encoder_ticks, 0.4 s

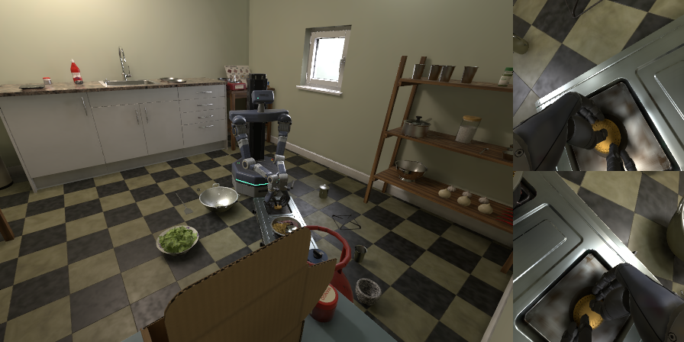R joints -19 36 -7 46 -2 -80 114, 537 -20 123, 5 53 -85, 6 -85 -53, 9, tips 15 34 125, 21 59 125, 3 56 135, -13 60 122, -28 62 109. L joints -30 35 21 48 -18 -80 107, 534 40 121, 6 -53 -84, -2 -85 53, 18, tips 15 -34 125, 22 -64 125, -2 -70 125, -13 -60 121, -28 -62 109. Torso joints 16. Base. Camera 2070 -648 1241, -86 26 -44, 28 96 3
1827,2459,1972,2568,2022,1140,3345,9,15,34,125,21,59,125,3,56,135,-13,60,122,-28,62,109,1705,2446,2285,2599,1847,1142,3260,18,15,-34,125,22,-64,125,-2,-70,125,-13,-60,121,-28,-62,109,16,0,0,2048

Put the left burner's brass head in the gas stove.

1823,2465,1973,2543,2028,1162,3349,4,15,34,125,21,60,126,4,47,132,-13,60,122,-28,62,109,1706,2454,2285,2578,1851,1161,3265,3,15,-34,125,22,-64,126,0,-61,123,-12,-59,121,-28,-62,109,15,0,0,2048
